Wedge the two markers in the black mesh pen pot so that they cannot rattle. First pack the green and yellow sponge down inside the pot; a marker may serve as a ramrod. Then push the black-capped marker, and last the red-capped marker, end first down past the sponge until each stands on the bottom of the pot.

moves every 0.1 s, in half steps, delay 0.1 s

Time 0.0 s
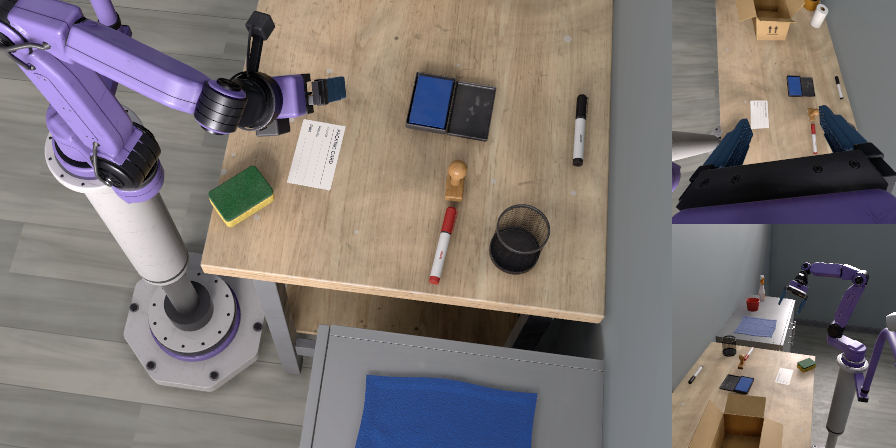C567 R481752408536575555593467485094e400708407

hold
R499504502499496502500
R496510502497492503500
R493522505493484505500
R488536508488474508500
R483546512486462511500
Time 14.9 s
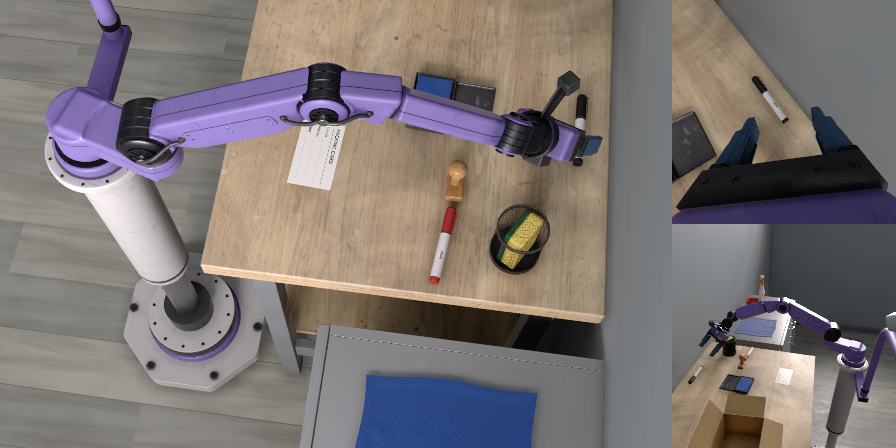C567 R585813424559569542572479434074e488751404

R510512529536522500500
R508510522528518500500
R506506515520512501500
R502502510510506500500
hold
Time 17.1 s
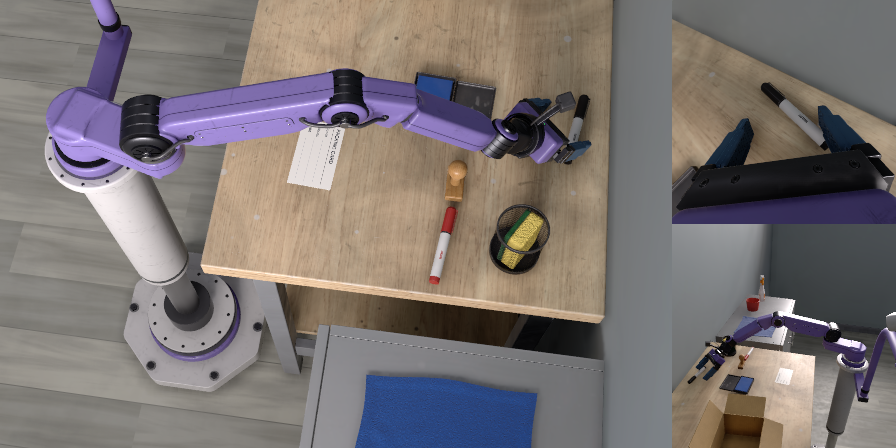C567 R584836440561564547561500421091e492764411

R454500506502476501500
R465500505502482501500e488494483
R479500504500488500500
R492500501
hold
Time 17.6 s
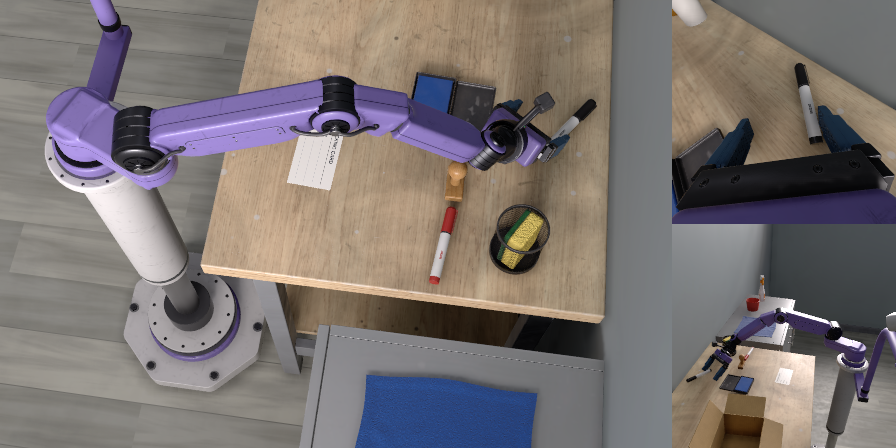C567 R577836441553564556572500431091e490762408

hold
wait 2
R501502496
R505502491
R512500482500502500500
R517500475499504502500
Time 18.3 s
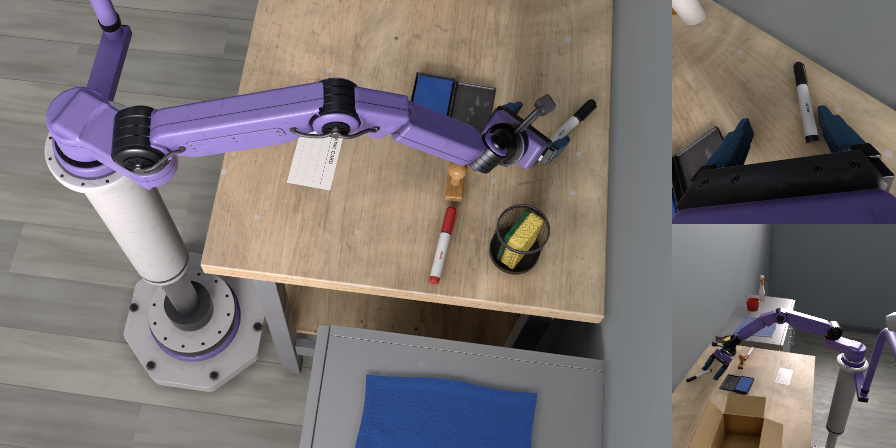C567 R578836438553564555572501430091e491763407

R517502473
R516502474500504500500
R512502482
R507500488
hold
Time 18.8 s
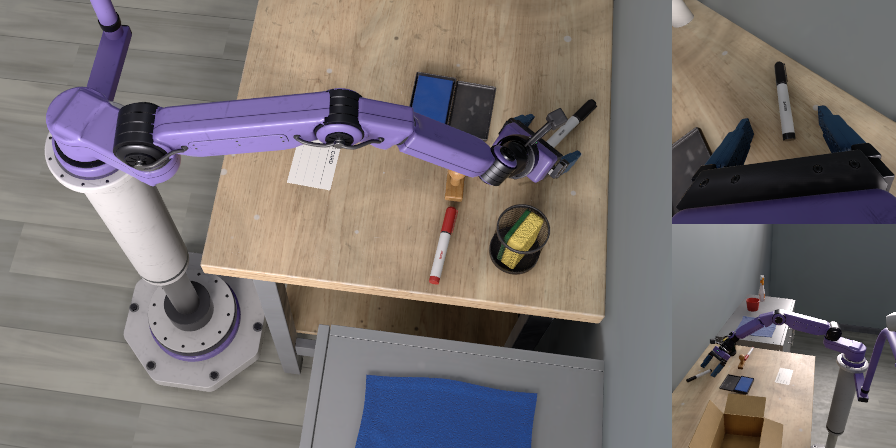C567 R581836433554564554570500429091e492766405

R501500498
R502500501500500500460
R500500500500500500460
R500500500500500500460
hold
R500500500500500500460
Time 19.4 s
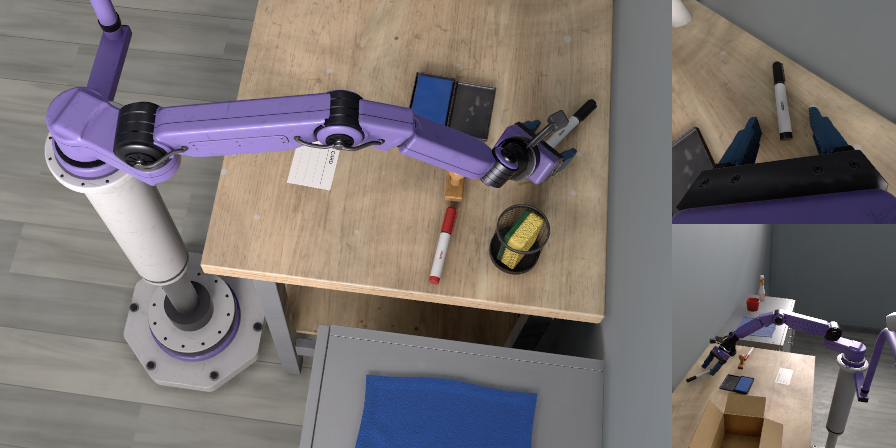C567 R581836433554564554570500429037e492766405

R500500500500500500460
R500500500500500500472
hold
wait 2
R500494500496496499500
R498486499490488497500
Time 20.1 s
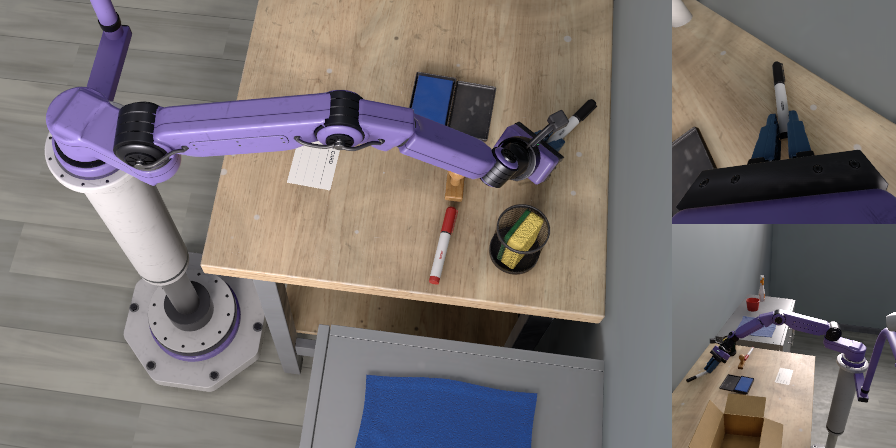C567 R581836433554565554571499430016e492766405

R496472499481478492500
R494460498473470489500
R493450497466464488500
R491444492460458489500
R489442491459456487500
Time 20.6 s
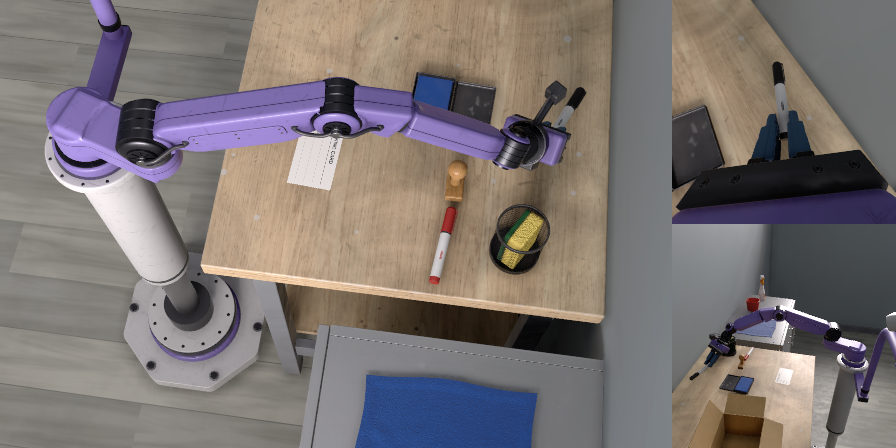C567 R580824432545575549587476458016e491758407

R486444489457458486500
R484444485456460488500
R484446482458460489500
R483446476456460490500
R480448474455460492500
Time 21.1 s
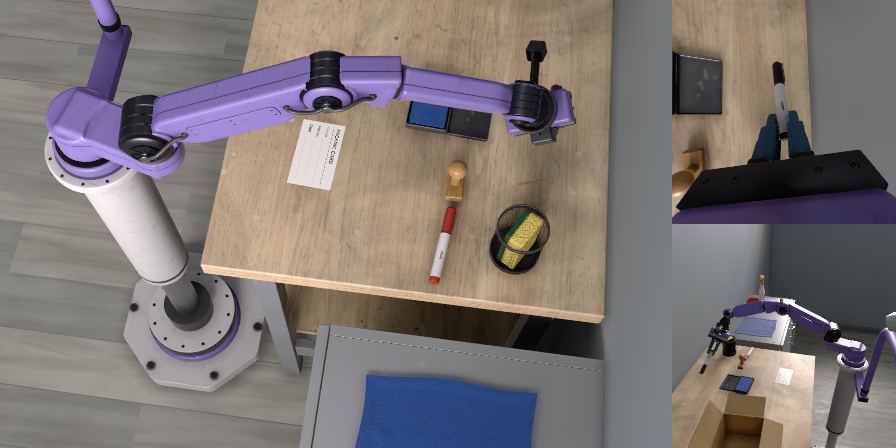C567 R575807426537589528590458514016e487748410

R480448468453462491500
R480450464453464491500
R483452461455466492500
R481452459454468494500
R481450457451470494500e469468503
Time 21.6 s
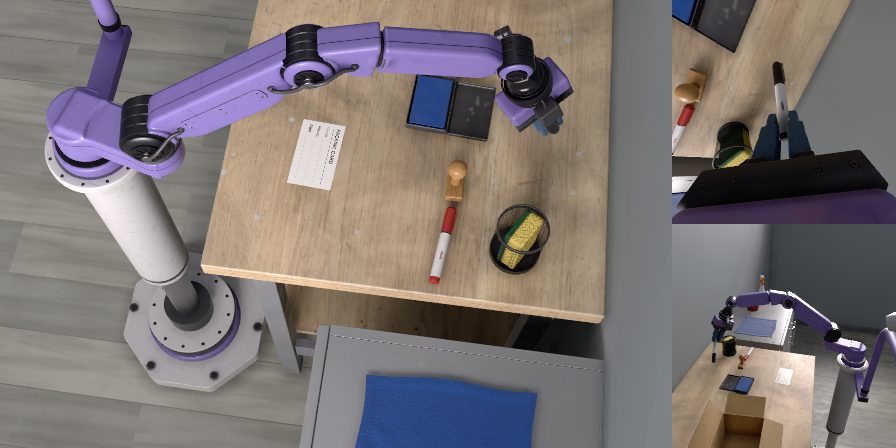C567 R570795417538592503576467556016e481737413

R481452459451470494500
R483454458455474495500
R485456462458478495500
R488464467464482497500
R490472477471486497500
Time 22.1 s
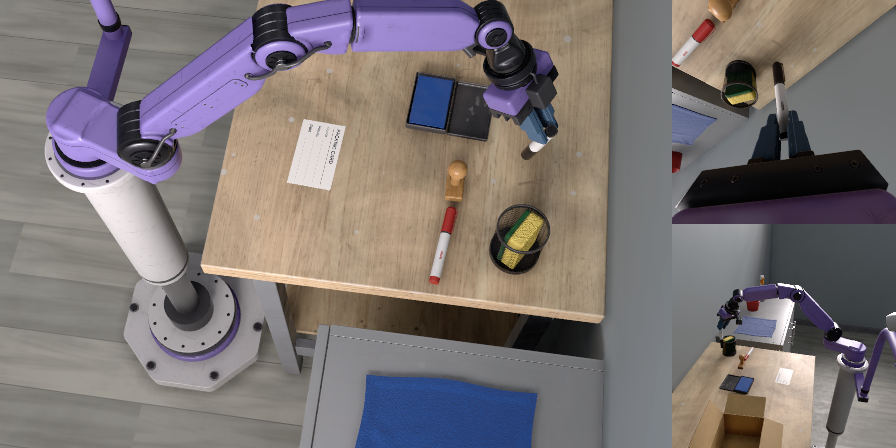C567 R565782406545586475558493581016e473729414

R494482485481492498500
R496492492491496498500
R498496496
hold
hold
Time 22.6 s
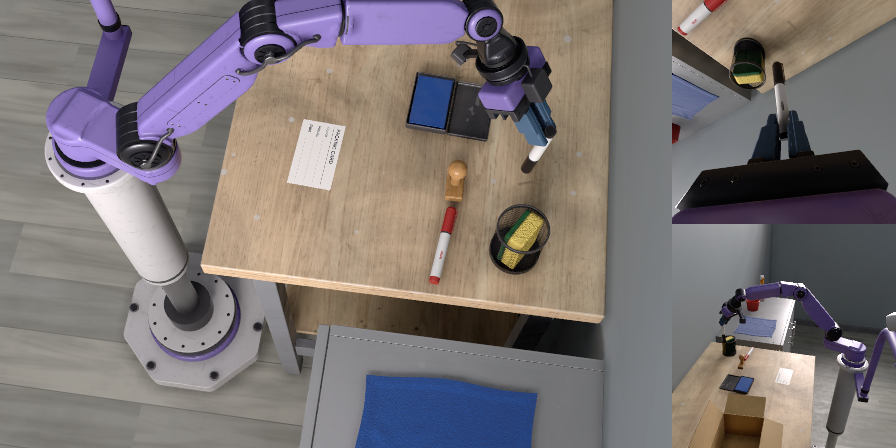C567 R564780404547583469555500583016e471727414

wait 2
R500502487498500499500
R501504470497500497500
R503506446495500496500
R502508427492500494500
R502508422493500492500
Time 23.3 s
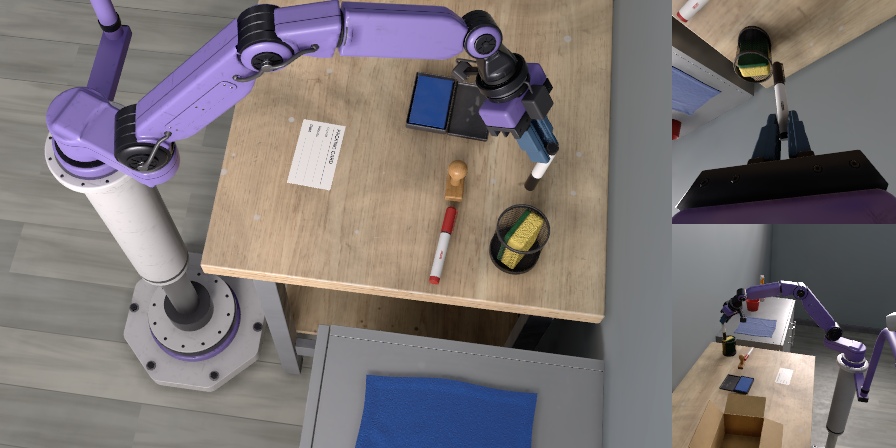C567 R565781393550580466555501583016e469726409

R502510430493500492500
R501518447
R501526470497500497500
R502534488
R501540498
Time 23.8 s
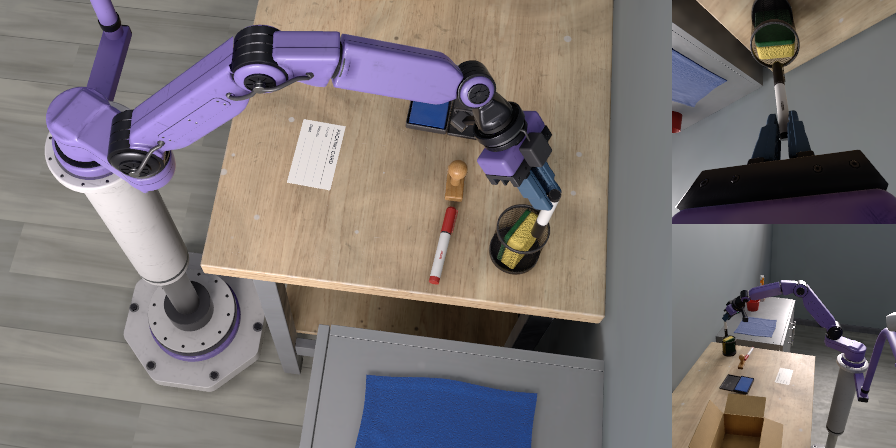C567 R565787381553577463555502583016e469727403

R502548501
R503556503
R505560504
R506558505
R503554505
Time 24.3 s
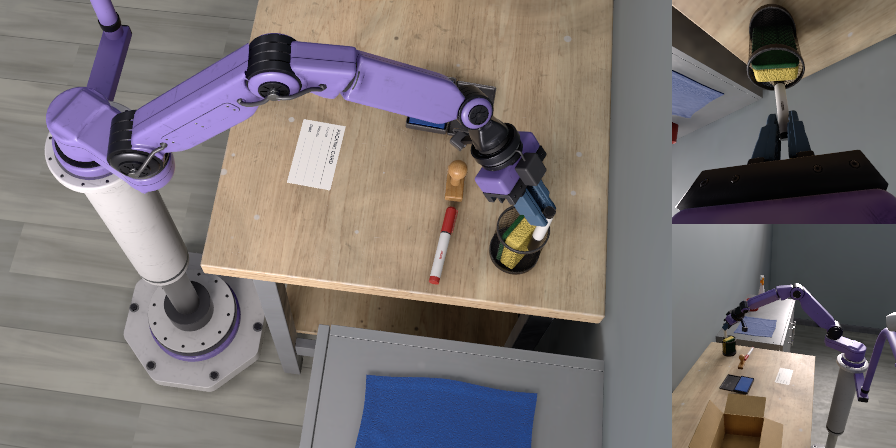C567 R566804381553577463555502583016e474732403

R502546504
R502534501
R500524500
R500514500e499510494
R500508500
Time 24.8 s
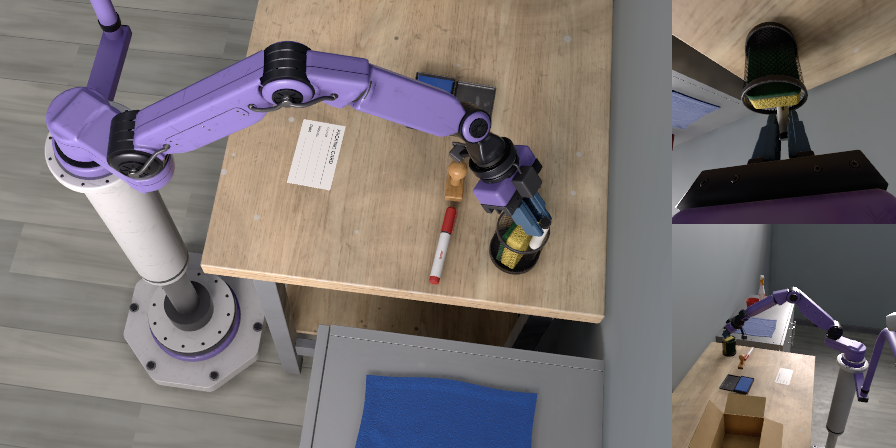C567 R566811382553576463555502584016e476736403

hold
hold
R498504499500500500517
hold
hold
hold
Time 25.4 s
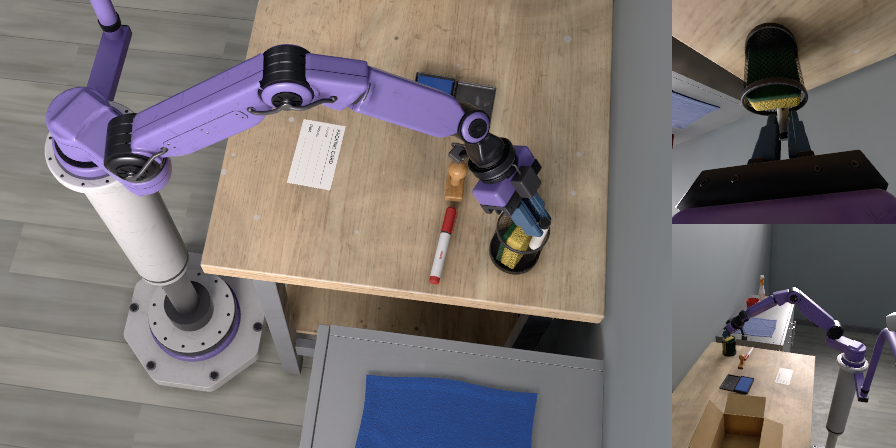C567 R566811382553576463555502584018e476737403

hold
hold
R500494500
R499488502
R496476502502502501500
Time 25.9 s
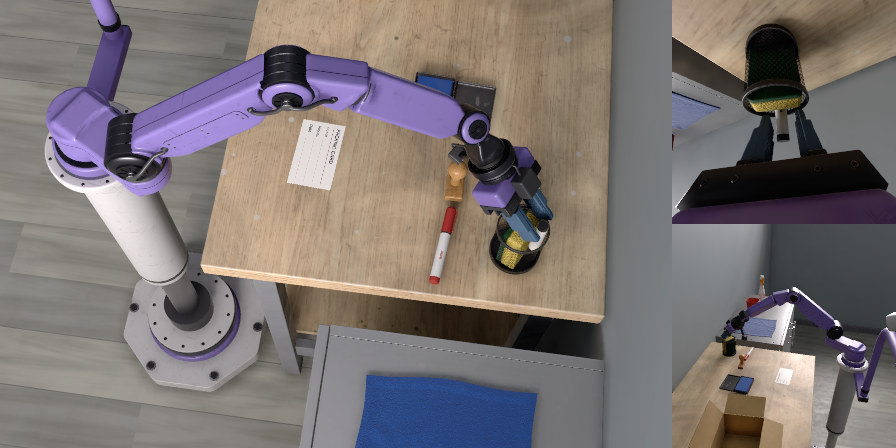C567 R566811382553576463555502584033e476736403

R490464502503504503500
R482460501506510505500
R473462496511520509500
R462472490519532515517
R453488485524542522500
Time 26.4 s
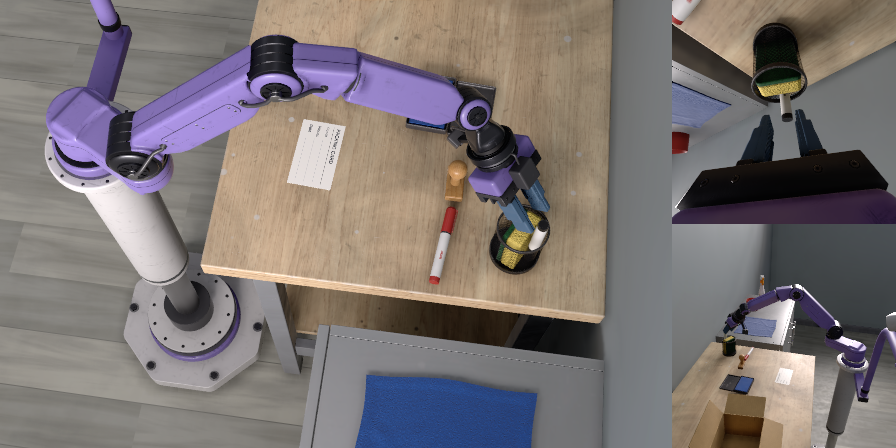C567 R561801381544582463565500576033e473731403

R450498483530546524500
R448504481534546525500
R449506480535544523500
R451510481538542523500
R454514481542540521500
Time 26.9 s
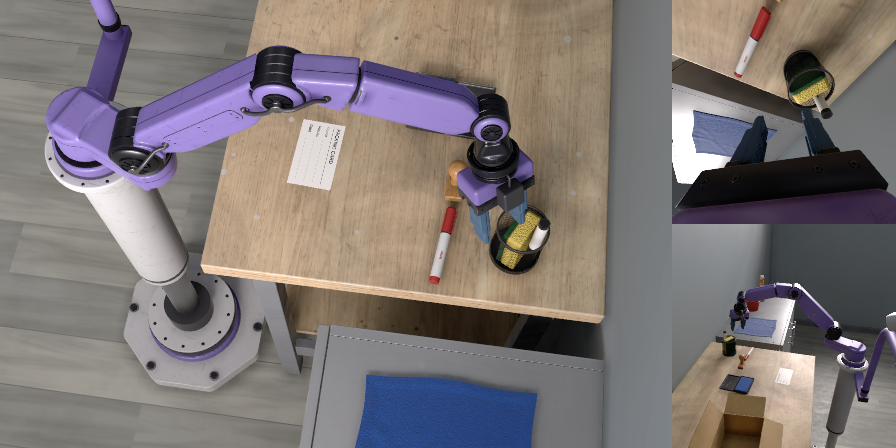C567 R547801377511597479591498542050e475734396

R457516483543538520500
R459518485544534515500
R463520485547532512500
R466524485549532509500
R470524486551530507500
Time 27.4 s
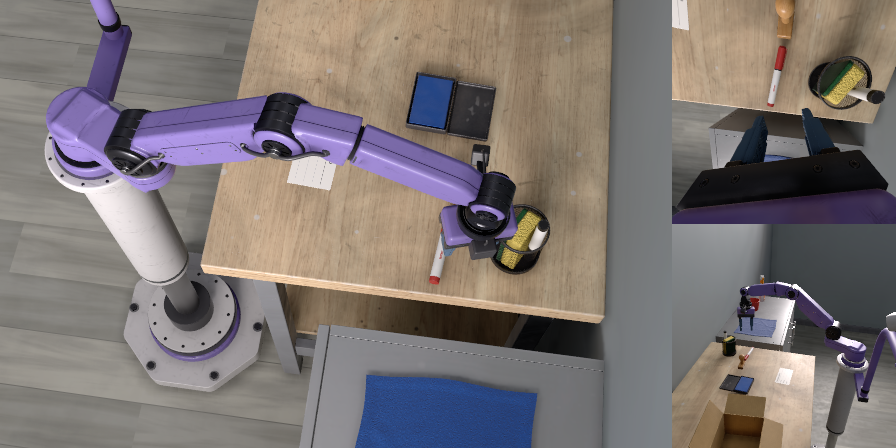C567 R535807372496596527600502506050e475740381

R473524486552528503500
R476526486551526497500
R479524485551526495500
R483522486549524491500
R484520487543520488500
